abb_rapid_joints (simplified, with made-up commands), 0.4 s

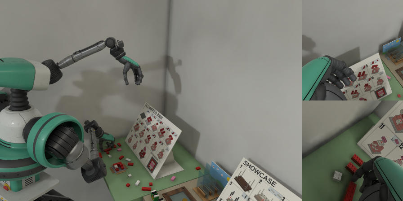R joints 36 0 -47 83 -11 -87 66, 534 14 17, 1 2 -100, 94 -35 0, 34, tips 15 13 124, 15 81 125, 6 44 75, -10 40 66, -21 39 60. L joints 125 -11 -81 35 111 -79 26, 510 -197 499, -27 -22 -94, -82 57 10, 45, tips 15 -17 124, 21 -77 125, 4 -77 125, -13 -77 122, -28 -80 109. Torso joints 267. Base. Camera -427 -862 878, 79 47 -38, 52 -85 3
T_ROB_R: MoveAbsJ [36.1,0.4,-47.1,82.7,-11.3,-87.5,65.9], v10, fine, tool0;
T_ROB_R: g_MoveTo 34.2;
T_ROB_R: Set_thumb [15.2,13.1,124.2];
T_ROB_R: Set_index [15.3,80.9,125.2];
T_ROB_R: Set_middle [6.5,43.5,74.5];
T_ROB_R: Set_ring [-9.9,40.4,66.0];
T_ROB_R: Set_little [-21.3,38.8,59.7];
T_ROB_L: MoveAbsJ [124.9,-11.5,-81.3,35.4,111.5,-78.8,26.0], v10, fine, tool0;
T_ROB_L: g_MoveTo 44.9;
T_ROB_L: Set_thumb [15.2,-17.1,124.3];
T_ROB_L: Set_index [20.8,-77.1,124.9];
T_ROB_L: Set_middle [3.7,-76.8,125.0];
T_ROB_L: Set_ring [-12.9,-77.4,121.7];
T_ROB_L: Set_little [-27.9,-79.6,109.4];
Set_torso [266.5];
Set_base [0.0,0.0,0.0];

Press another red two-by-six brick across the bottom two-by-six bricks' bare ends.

T_ROB_R: MoveAbsJ [35.9,0.3,-47.3,81.7,-11.5,-86.4,66.3], v20, fine, tool0;
T_ROB_R: g_MoveTo 33.9;
T_ROB_R: Set_index [15.3,81.1,125.2];
T_ROB_R: Set_middle [6.0,43.5,74.3];
T_ROB_R: Set_ring [-9.2,40.4,66.1];
T_ROB_R: Set_little [-20.6,38.9,59.7];
T_ROB_L: MoveAbsJ [124.8,-11.6,-81.3,35.0,111.5,-78.8,25.7], v10, fine, tool0;
T_ROB_L: g_MoveTo 45.1;
T_ROB_L: Set_thumb [15.1,-17.2,124.3];
T_ROB_L: Set_index [20.8,-77.6,124.8];
T_ROB_L: Set_middle [3.7,-76.7,124.9];
T_ROB_L: Set_little [-28.0,-79.3,109.3];
Set_base [-0.1,0.0,0.0];
